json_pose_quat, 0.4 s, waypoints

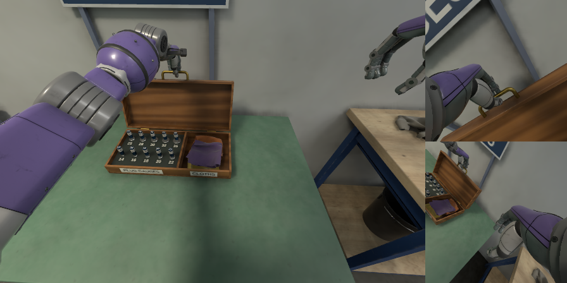R 450 -326 410, 0 1 -100, 95 32 1, 46, tips 15 16 124, 21 78 125, 4 78 125, -12 77 122. L 771 178 272, 30 0 -96, -96 0 -30, 6, tips 15 -36 125, 21 -57 125, 4 -56 126, -13 -57 122. Base. Head 3 46. Camera 105 4 570, 70 3 -72, 5 -100 0
{"right": {"position": [0.450, -0.326, 0.410], "rotation": [0.001, -0.585, -0.811, -0.004], "gripper": 0.046, "thumb": [0.015, 0.016, 0.124], "index": [0.021, 0.078, 0.125], "middle": [0.004, 0.078, 0.125], "ring": [-0.012, 0.077, 0.122]}, "left": {"position": [0.771, 0.178, 0.272], "rotation": [0.107, -0.698, 0.701, -0.105], "gripper": 0.006, "thumb": [0.015, -0.036, 0.125], "index": [0.021, -0.057, 0.125], "middle": [0.004, -0.056, 0.126], "ring": [-0.013, -0.057, 0.122]}, "base": [0.000, 0.000, 0.000], "head": [0.050, 0.798]}

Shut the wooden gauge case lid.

{"right": {"position": [0.449, -0.326, 0.410], "gripper": 0.047, "thumb": [0.015, 0.015, 0.124], "middle": [0.004, 0.077, 0.125], "ring": [-0.013, 0.078, 0.123]}, "left": {"rotation": [0.107, -0.698, 0.700, -0.105], "gripper": 0.000, "thumb": [0.017, -0.052, 0.119], "index": [0.020, -0.048, 0.122], "middle": [0.004, -0.050, 0.122], "ring": [-0.012, -0.055, 0.121]}, "head": [0.051, 0.799]}
